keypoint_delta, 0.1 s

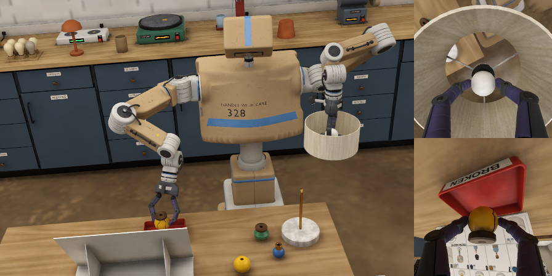R -255 1249 1538, -20 82 -53, 93 0 -37, 51, tips 0 -34 146, 0 34 146. L 394 996 1685, 0 100 0, 39 0 92, 40, tips 0 29 146, 0 -28 147. Base. Camera 1328, -4 51 86, 100 7 0

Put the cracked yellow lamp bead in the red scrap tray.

R501503501513500495486500505t500514497i500479495 L500499500494501486506501514t500482495i500526491 B500500500
